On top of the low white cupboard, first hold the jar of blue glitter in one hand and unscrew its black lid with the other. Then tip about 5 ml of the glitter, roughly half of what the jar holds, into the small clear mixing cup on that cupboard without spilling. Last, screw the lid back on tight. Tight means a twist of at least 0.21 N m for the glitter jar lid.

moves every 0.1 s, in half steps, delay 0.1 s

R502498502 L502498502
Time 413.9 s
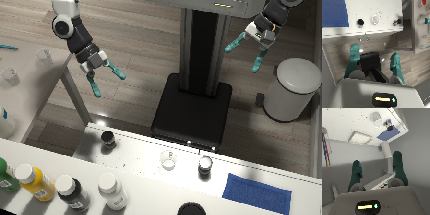C559 R456686381552567447576494565072e442591458 L544668388451580466424479562072e569568458

R500502502 L500502502
R500512502e500514500 L500512502e500514498
R500524502e500528500 L500526502e500528500
R502538502e500540500 L502538502e500540500
R502546502e498546498 L502546502e501544494
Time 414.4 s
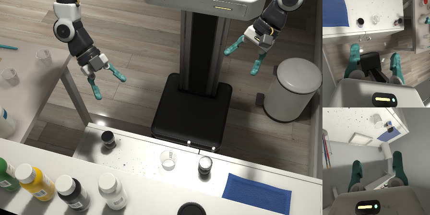C559 R456690381552567447576494565072e442594458 L544672388451580467424479562072e569571458

R502550502e495550497 L502552502e501544490
R500548502e497548496 L501550504e501544492
R500544502e498544498 L500544502e499542496
R500538502e500542500 L500538502e500542502
R502536502e502540500 L502538502e500542502
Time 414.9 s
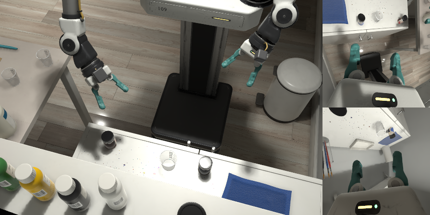C559 R456703381552567447576494565072e441606457 L544685388451580467424479562072e569582456

R502540502e502542500 L503540504e500542500
R502540502e500542500 L502542502e500542500
R500542502e500544500 L500542502e500544498
R500540502e500542500 L500540502e500544502
R500540502e500542500 L500540502e500542500
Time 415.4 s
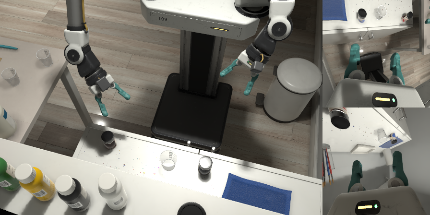C559 R456714381552567447576494565072e442617457 L544696388451580467424479562072e569593456

R502538502e500542500 L502538502e500542500
R502538502e502542500 L502538502e500542502
R502530502e505536503 L502532502e499542510
R500520502e506526503 L500522502e499532510
hold
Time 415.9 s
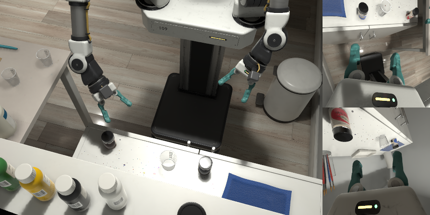C559 R456724381552567447576493565072e442628457 L544706388451580467424479562072e569604457

hold
hold
hold
hold
R514496498495492509483 L506512499507502491492
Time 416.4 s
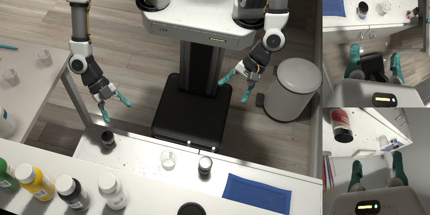C559 R456724381552567447576494565072e443629458 L544706388451580467424479562072e569606458

R527492492490484517500 L514528496513504478500
R542486486488474528500 L527550492519510463500
R552478481485468536500 L539568487520516453500
R562470479481460541500 L545590476506524457500
R562466481480456543500 L544600468492530469500
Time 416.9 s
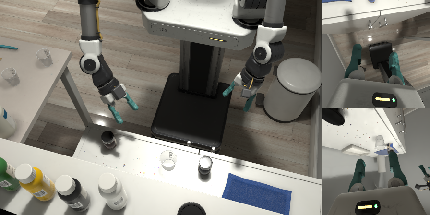C559 R465721378546573450560516578055e447626457 L550718385473594481426492567064e568608448

R552468485485462536500 L526580470482526488500
R539476491489472526500 L507550477479516507500
R533478493491476521500 L497536480476510517500
R531480494491476521500 L493530481477508521500
R539478491491472523500 L486526472474506528500
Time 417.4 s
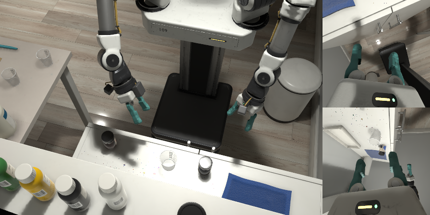C559 R477714374540579453527539588055e458620456 L553736378470591471439504579064e581618428

R546474485490466528500 L478518461469502539500e702656512
R550474483490462532500 L471514453464498545500e672686533
R546478485490462530500 L465512450462498550500e632712548
R541484486492466527500e519498493 L458510447461496554500e589734560
R539486487493468525500e531500488 L456508444461494554500
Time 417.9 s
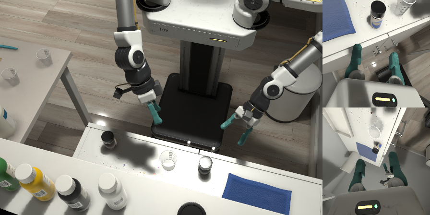C559 R489708370533585458487548587055e468617455 L546741367441564450438504578064e625657431

R534490485495472521500e535502487 L456508446463494552500
R523492493496482513500e523502491 L464506457471496540500
Re508502497 L472502472480496529500
R498498502500498500500 L484500486488498516500
L494498497
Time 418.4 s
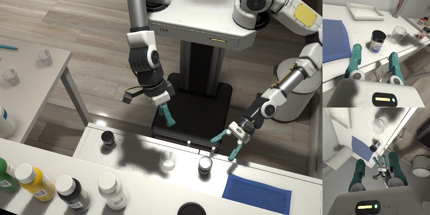C559 R495707367528587460467548581055e473617453 L537743355427526437434500575064e626703442

R498498502
hold
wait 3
R499498504 L499496504
hold
R497496505 L498496502
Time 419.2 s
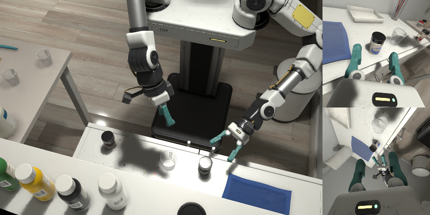C559 R495707367529587461467548581055e473617453 L537743355427524436434500575064e625706443

hold
hold
R500500502
L494502497
L483508490
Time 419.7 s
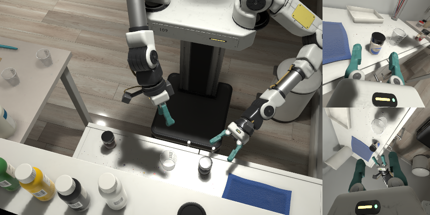C559 R495706367529587461467548581055e473617453 L536743355427524436434500575064e625706443

L469516478
L455522468
L453524466
L462522471
L471516478
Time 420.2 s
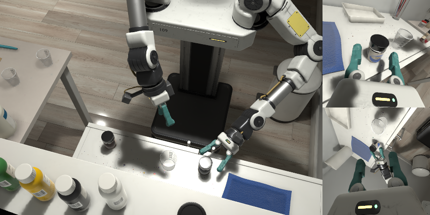C559 R495707367529587461467548581055e473617453 L527748348427524437435500576064e618711436

L476510485
L483506490500500500460
L492502497500500500460
L498500500500498500460
hold
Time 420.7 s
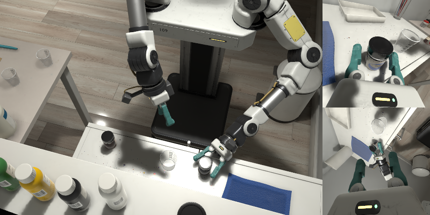C559 R495707367529587460467548581055e473617453 L523751344427524437434500576063e612714431

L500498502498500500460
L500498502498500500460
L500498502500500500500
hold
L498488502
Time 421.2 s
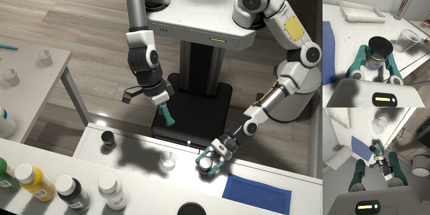C559 R495707367529587460467548581055e473617453 L523751344427524436434500575039e612715432

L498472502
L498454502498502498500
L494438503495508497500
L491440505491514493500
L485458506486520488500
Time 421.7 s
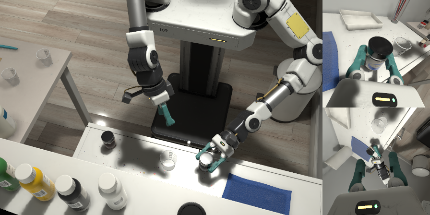C559 R495706367529587460467548581055e473617453 L522741345425524438437502577040e615709430

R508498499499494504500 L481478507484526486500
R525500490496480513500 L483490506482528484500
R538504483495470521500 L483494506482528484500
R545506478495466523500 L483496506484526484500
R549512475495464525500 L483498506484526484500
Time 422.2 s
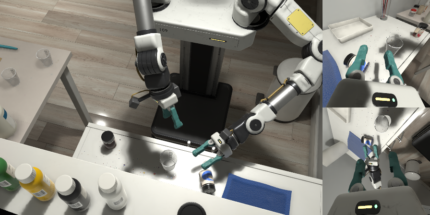C559 R500707364526589463450545574055e476618450 L518737346416526453457522588031e616696421

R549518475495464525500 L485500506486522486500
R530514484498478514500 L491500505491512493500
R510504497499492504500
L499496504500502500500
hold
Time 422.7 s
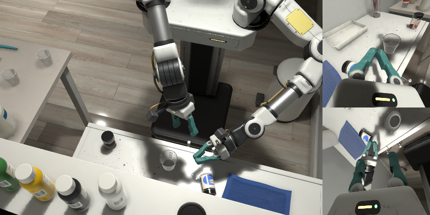C559 R508710360521591465431539561055e482623444 L516737346413529461471532590000e613690416

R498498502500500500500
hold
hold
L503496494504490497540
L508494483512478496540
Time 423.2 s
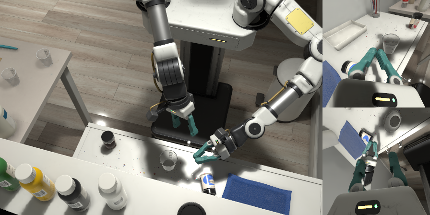C559 R508710360521592466431539561055e482623444 L516737346413530461470531590000e613690416

L512492472517464494540
L517490463523452491540
L523490460527446488540
L527490462530442486540
L528490466532440485523
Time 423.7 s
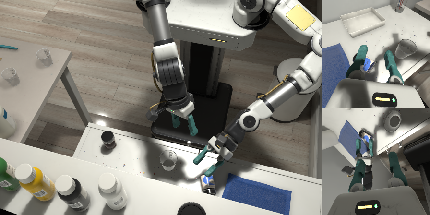C559 R508710360521592465431539561055e482623444 L521735337435545439440518578046e613683414

L528492470535442487500
L527494474537444487500
L525494478539444487500
L524496485541446488500
L521498489543448490500e444480475
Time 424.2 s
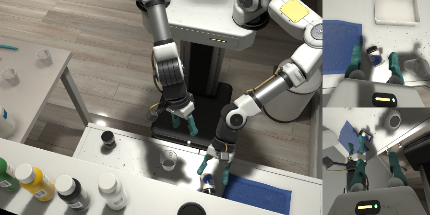C559 R508710360521592465431539561055e482623444 L528734330475572435410507543062e602667406

L516502496545450492500
L508506501550454495500
L503510506552458499500
L497514510555462504500
L492518513554468509500
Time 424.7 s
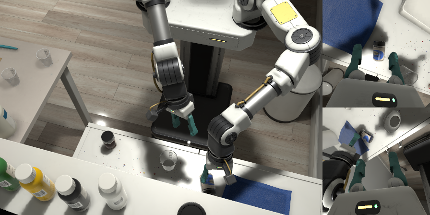C559 R508710360521591465431539561055e482623444 L531736329499595467400501504062e587666400

L486522516552474509500
L486520514542482508500
L489514512529490508500
L495506507515496506500
L499502504504498501500
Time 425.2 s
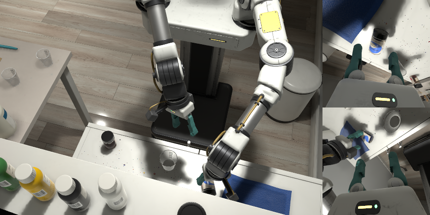C559 R508710360521591465431539561055e482623444 L528741332494600504401495486062e572676397

hold
hold
hold
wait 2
L503498504
hold
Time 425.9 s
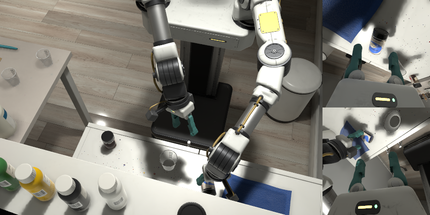C559 R508710360521591465431539561055e482623444 L528742332494600504401495485062e570677397

hold
hold
L496508503
L494522503500502500500
L492538503500504500500
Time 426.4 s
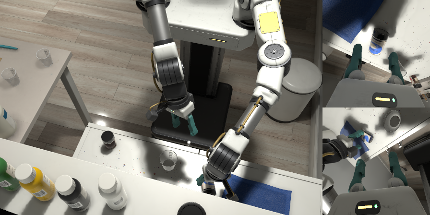C559 R508710360521591465431539561055e482623444 L528743331494600504401495485062e570677397

L492548503
L494548503
L496540503
L498530502
L500522502498502500460
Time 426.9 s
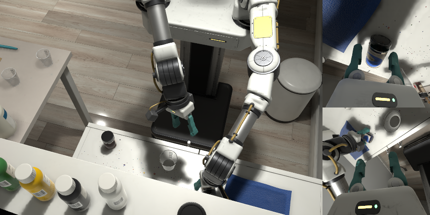C559 R508710360521591465431539561055e482623444 L527755331494600505401495487062e565684398

L501510504498500500460
L501502504500500500460
L501498504500500500460
L501498504500500500460
hold
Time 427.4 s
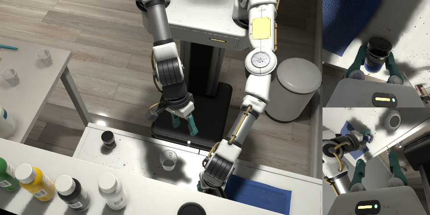C559 R508710360521591465431539561055e482623444 L527757331494600505401495488039e564686398

L501494504
L499480508
L501462510498500500500
L505446507486504500500
L509442505473508498500
